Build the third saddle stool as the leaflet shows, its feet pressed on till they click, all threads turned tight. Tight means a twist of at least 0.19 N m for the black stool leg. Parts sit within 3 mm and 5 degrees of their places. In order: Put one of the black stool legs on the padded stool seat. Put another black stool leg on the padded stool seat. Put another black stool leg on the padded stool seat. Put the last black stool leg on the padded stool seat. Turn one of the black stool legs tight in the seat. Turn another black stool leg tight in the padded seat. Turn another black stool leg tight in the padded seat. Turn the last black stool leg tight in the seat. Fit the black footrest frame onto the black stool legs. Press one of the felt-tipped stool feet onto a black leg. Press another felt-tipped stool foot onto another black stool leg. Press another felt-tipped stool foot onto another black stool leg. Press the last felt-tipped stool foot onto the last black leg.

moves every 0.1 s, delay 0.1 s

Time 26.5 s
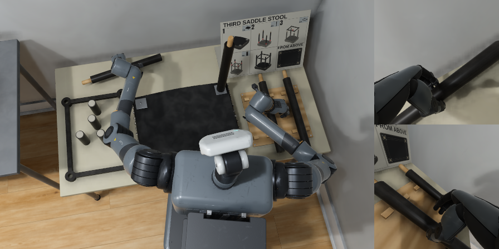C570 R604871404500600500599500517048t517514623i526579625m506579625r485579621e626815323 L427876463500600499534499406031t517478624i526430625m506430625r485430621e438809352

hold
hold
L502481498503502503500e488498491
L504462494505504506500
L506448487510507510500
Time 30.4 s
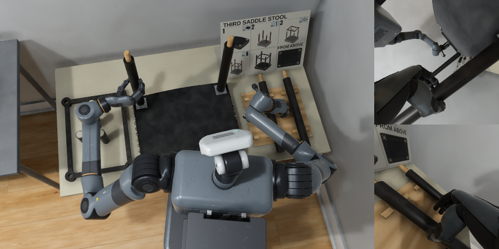C570 R604871404500600500599500517048t517514623i526579625m506579625r485579621e626815323 L452806408539500592408499539031t517478624i526430625m506430625r485429621e423809290

L499500500
L499502502
L499502502
L499502501
L499502501
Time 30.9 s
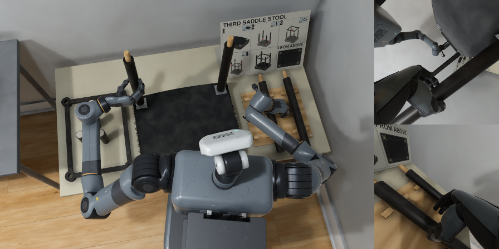C570 R604871404500600500599500517048t517514623i526579625m506579625r485579621e626815323 L451807408539500592408499539031t517478624i526430625m506430625r485429621e423809290

L499503500
L500504500
L501504500
L501504500
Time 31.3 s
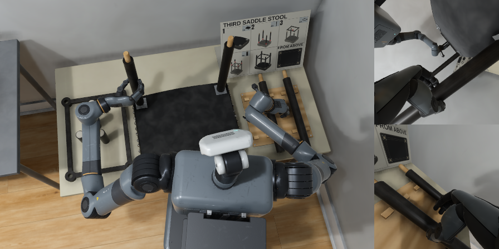C570 R604871404500600500599500517048t517514623i526579625m506579625r485579621e626815323 L451809409539500592408499539031t517478624i526430625m506430625r485429621e423809290

L500504500
L500504499
L500505499500500501500
L500499500500500500500
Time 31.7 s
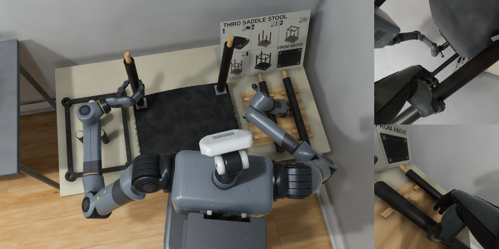C570 R604871404500600500599500517048t517514623i526579625m506579625r485579621e626815323 L451810408539500592408499539031t516478623i526430625m506430625r485429621e424810290

hold
L499499501
hold
Lt503476494r500504499
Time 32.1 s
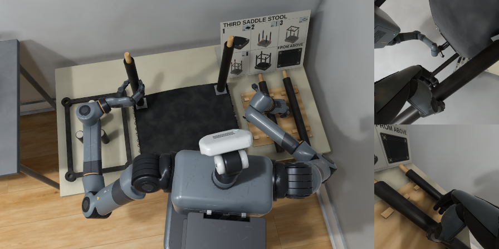C570 R604871404500600500599500517048t517514623i526579625m506579625r485579621e626815323 L451810409539500592408499539031t516478623i526430625m506430625r485429621e424810290

hold
L500499500500502501500
L499499500500508501500
L498500501500512500500
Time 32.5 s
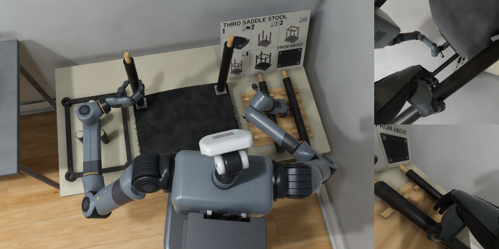C570 R604871404500600500599500517048t517514623i526579625m506579625r485579621e626815323 L451810409540500592408498540031t517478624i526430625m506430625r485429621e423809291

L498500501500514500500
L499498501500512500500
L499495500500506500500
L500495500
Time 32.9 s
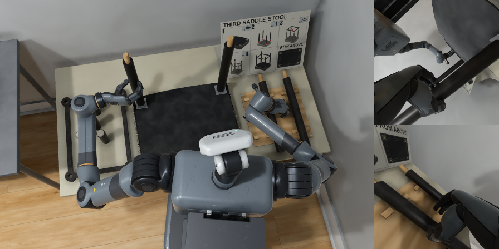C570 R603871405500600500599500517048t517514623i526579625m506579625r485579621e626815323 L451810409557500582418498557031t517478624i526430625m506430625r485430621e419807300

hold
L501498500
hold
hold
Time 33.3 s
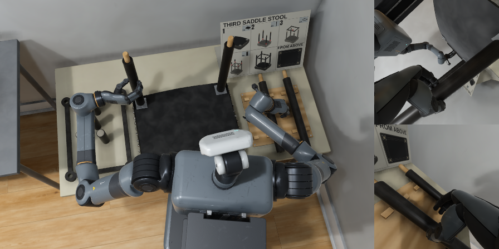C570 R604871404500600500599500517048t517514623i526579625m506579625r485579621e626815323 L451809409558500582418498558031t517478624i526430625m506430625r485430621e418807300

L500496499
L500492499
hold
hold
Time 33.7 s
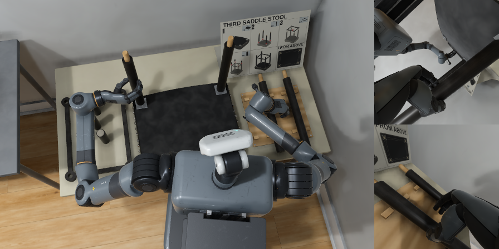C570 R604871404500600500599500517048t517514623i526579625m506579625r485579621e626815323 L451807409558500582418498558031t517478624i526430625m506430625r485430621e418806300

hold
L500500500
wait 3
L500500500
L500502501
L500504501
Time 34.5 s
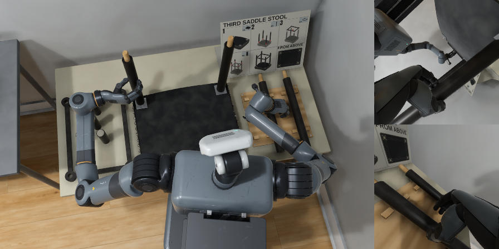C570 R604871404500600500599500517048t517514623i526579625m506579625r485579621e626815323 L451807409557500582418498557031t517478624i526430625m506430625r485430621e418806300

L501504500
L501503499
L500503500
L500504500
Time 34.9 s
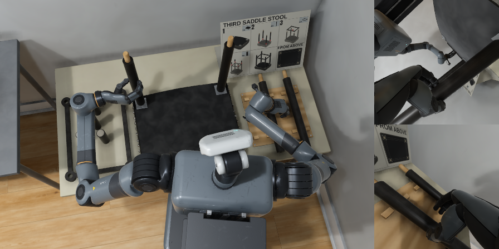C570 R604871404500600500599500517048t517514623i526579625m506579625r485579621e626815323 L451809409558500582418498558031t517478624i526430625m506430625r485430621e418807300

L500504500
L500504500
L500504500
L500504500
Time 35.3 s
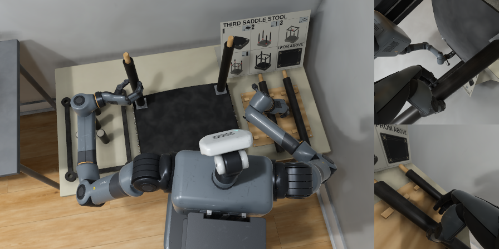C570 R604871404500600500599500517048t517514623i526579625m506579625r485579621e626815323 L451811409558500582418498558031t517478624i526430625m506430625r485430621e419807301

L500504499
L500505500
L500499500
hold
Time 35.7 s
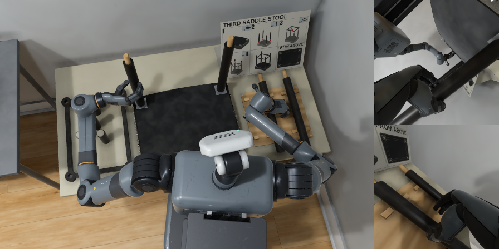C570 R604871404500600500599500517048t517514623i526579625m506579625r485579621e626815323 L451812409558499582418498557031t517478624i526430625m506430625r485430621e419808301

hold
hold
hold
hold
L500499501500506500500
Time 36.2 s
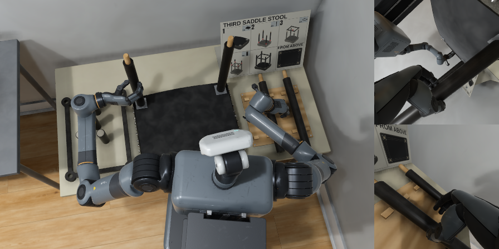C570 R604871404500600500599500517048t517514623i526579625m506579625r485579621e626815323 L451812409557500582418498557031t517478624i526430625m506430625r485430621e419808300

L499500501500512500500
L499500501500514500500
L499499501500513500500
L499497501500508500500
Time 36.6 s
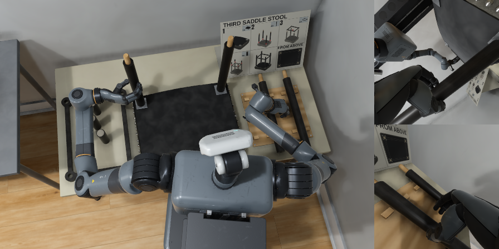C570 R604871404500600500599500517048t517514623i526579625m506579625r485579621e626815323 L451812409572499570430498572031t517478624i526430625m506430625r485430621e416805310

L500495501
L501495500
L501495500500500500500
hold
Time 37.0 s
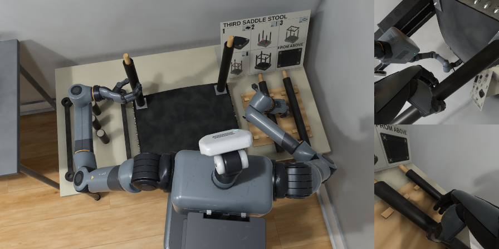C570 R603871405500600500599500517048t517514623i526579625m506579625r485579621e626815323 L451811409573500568432498573031t518478624i526430625m506430625r485430621e416805311

Lt500476493r500502500
R500501499
R500506500
R499511500500501500500t500501500r500499500
R499515500i500499500m500499500 Lt498477493r500503499
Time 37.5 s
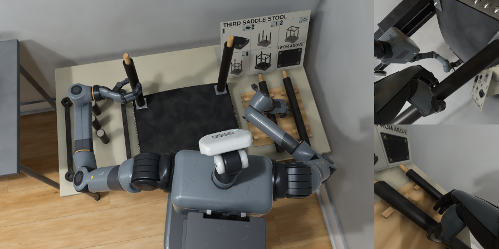C570 R603873405500600500599500516048t517514623i526579625m506579625r485579621e625816323 L451811409573500568432498573031t519477624i526430625m506430625r485429621e416805311

R499517500500501500500t500503500i500497500m500497500r500497500
R499516500500501500500t500505500i500495500m500495500r500495500
R500513500i500495500m500495500r500495500
R500508499t500504500i500495500m500495500r500495500
